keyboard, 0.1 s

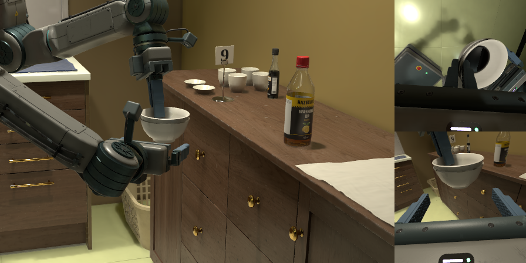R -72 358 1174, 26 11 96, 96 1 -26, 110. L -70 316 1275, 13 94 -32, 32 -34 -88, 6. Camera 447, 1 27 96, 100 -3 0

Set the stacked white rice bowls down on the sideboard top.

L> d10 f1 w22 q2 x6
